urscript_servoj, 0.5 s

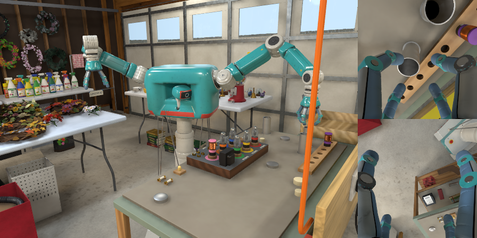R joints 116 76 -89 97 -61 98 134, 438 -310 364, 0 0 -100, 0 100 0, 126, tips 0 -73 123, 72 0 123, 0 72 123, -72 0 123. L joints 37 133 -84 95 -47 56 109, 159 713 167, 1 0 -100, -87 50 -1, 56, tips 0 34 123, 34 0 123, 0 -35 123, -34 0 123. Torso joints 429. Base. Camera 1529 613 546, -89 -38 -27, -38 92 -4
servoj([2.0294, 1.3264, -1.5566, 1.6842, -1.0657, 1.7137, 2.3401]) # right
rq_move(0) # right
set_thumb([0.000, -0.073, 0.123]) # right
set_index([0.072, 0.000, 0.123]) # right
set_middle([0.000, 0.072, 0.123]) # right
set_ring([-0.072, 0.000, 0.123]) # right
servoj([0.6500, 2.3264, -1.4582, 1.6593, -0.8207, 0.9724, 1.9065]) # left
rq_move(143) # left
set_thumb([0.000, 0.034, 0.123]) # left
set_index([0.034, 0.000, 0.123]) # left
set_middle([0.000, -0.035, 0.123]) # left
set_ring([-0.034, 0.000, 0.123]) # left
set_torso([0.429])
set_base([0.000, 0.000, 0.0000])

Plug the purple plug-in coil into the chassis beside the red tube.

servoj([2.0282, 1.3270, -1.5570, 1.6850, -1.0666, 1.7125, 2.3396]) # right
servoj([0.7085, 2.1364, -1.7759, 1.2060, -0.5627, 1.0054, 1.7052]) # left
rq_move(142) # left
set_index([0.035, 0.000, 0.123]) # left
set_ring([-0.035, 0.000, 0.123]) # left
set_base([0.000, 0.000, 0.0002])
